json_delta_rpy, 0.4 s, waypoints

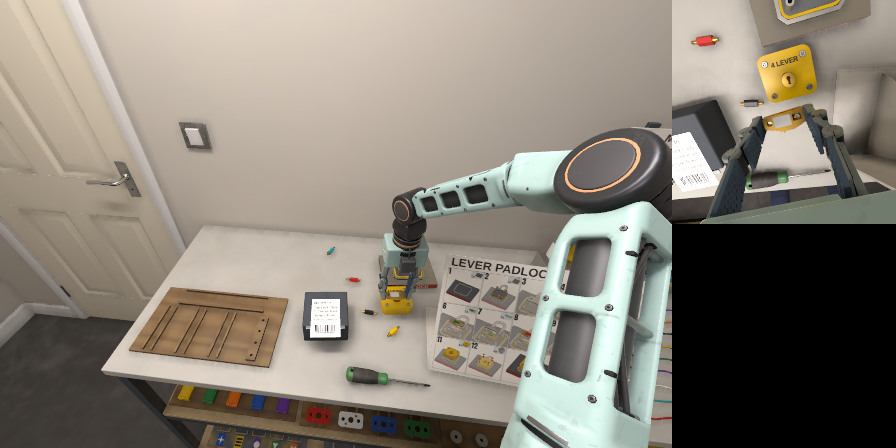R 537 52 115, -1 0 -100, 15 -99 -1, 54. Base. Camera 5 146 773, 77 10 -63, 13 -99 0

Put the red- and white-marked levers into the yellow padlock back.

{"arm": {"position": {"x": 157.5, "y": -45.0, "z": -1.8}, "rotation": {"roll": -0.2, "pitch": -0.9, "yaw": -0.5}, "grip": 0.34}, "base": {"forward": 0.0, "left": -0.2, "turn_left": 0.0}}
